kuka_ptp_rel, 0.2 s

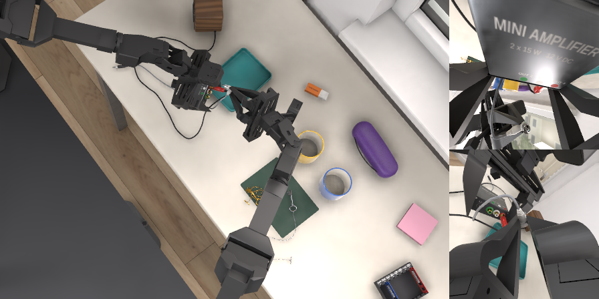R joints 27 46 63 85 63 11, 530 -22 988, -5 97 -22, 42 22 88, 9. L joints 43 34 74 19 33 -28, 495 10 926, 34 -56 -76, 86 51 1, 64. Camera 116 -376 2449, 20 17 -96, 79 -61 6

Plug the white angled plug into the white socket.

R: GRIP(4.6)
L: PTP_REL {A1 -0.01, A2 0.00, A3 4.92, A4 3.23, A5 -4.57, A6 -3.70}
L: GRIP(60.0)
